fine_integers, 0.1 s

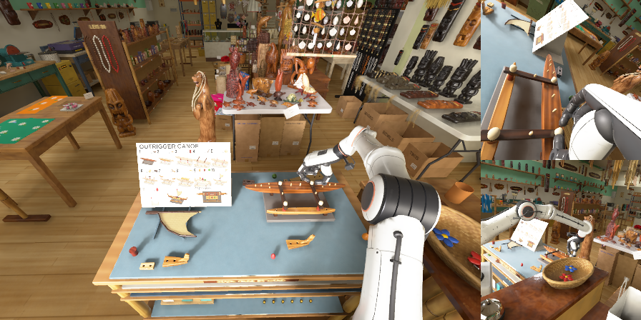R 754 128 103, -1 -7 -100, 11 99 -7, 8, tips 24 45 155, 26 86 156, 9 64 91, -15 60 81, -31 59 73. Base. Camera 22 190 758, 72 30 -62, 38 -92 0
75388,12794,10318,-1729,-31331,1053,783,2401,4549,15471,2599,8563,15640,922,6360,9061,-1456,6001,8067,-3095,5877,7319,0,0,0

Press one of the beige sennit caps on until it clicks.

75406,12812,11413,-1733,-31338,1047,1122,2401,4349,15471,2522,8950,15631,922,6160,10161,-1456,5801,8867,-2995,5577,8118,3,-6,-2
